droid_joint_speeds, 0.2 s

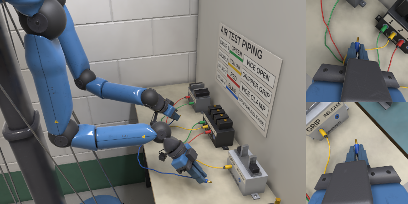R joints 10 -10 99 -23 -53 35, 483 -356 62, 53 -41 -75, -61 -79 0, 12. L joints -40 8 82 -40 -74 71, 526 19 78, 61 29 -74, 43 -90 0, 12. Torso joints 830. Base. Camera 165 -953 770, 22 83 -51, 96 -28 -5

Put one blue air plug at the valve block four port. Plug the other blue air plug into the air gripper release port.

[0.47, 0.25, -0.25, 1.00, 0.32, -1.61, 0.99, -0.19, 0.39, -0.50, 0.14, 0.42, -0.41, 1.00, 0.000, 0.000, 0.000, 0.00]
